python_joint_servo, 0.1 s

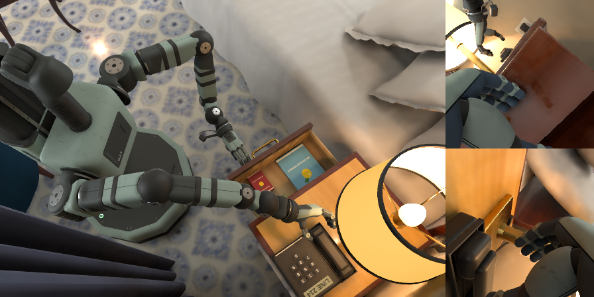R joints 119 -11 3 57 9 -1 -57, 773 -140 217, 58 -55 -61, 70 71 2, 58, tips 13 4 104, 17 75 105, 3 75 106, -10 75 102. L joints 87 42 27 109 -57 14 -107, 486 93 24, 48 -48 -73, -53 51 -68, 62, tips 13 -1 104, 17 -75 106, 3 -76 105, -11 -77 102. Torso joints 330. Camera 613 -326 1247, -15 35 -92, 98 21 -8
right.servo_j([2.080, -0.188, 0.057, 0.993, 0.157, -0.009, -0.994])
right.gripper.move(0.058)
right.move_thumb(0.013, 0.004, 0.104)
right.move_index(0.017, 0.075, 0.105)
right.move_middle(0.003, 0.075, 0.106)
right.move_ring(-0.010, 0.075, 0.102)
left.servo_j([1.519, 0.733, 0.474, 1.897, -0.998, 0.243, -1.865])
left.gripper.move(0.062)
left.move_thumb(0.013, -0.001, 0.104)
left.move_index(0.017, -0.075, 0.106)
left.move_middle(0.003, -0.076, 0.105)
left.move_ring(-0.011, -0.077, 0.102)
torso.move(0.330)

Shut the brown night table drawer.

right.servo_j([2.196, -0.189, 0.074, 1.140, 0.159, 0.021, -0.978])
right.move_thumb(0.012, 0.004, 0.104)
left.servo_j([1.508, 0.631, 0.545, 1.795, -0.930, 0.300, -1.770])
left.gripper.move(0.064)
left.move_thumb(0.012, -0.002, 0.104)
left.move_index(0.018, -0.078, 0.106)
left.move_middle(0.003, -0.078, 0.105)
left.move_ring(-0.011, -0.078, 0.102)
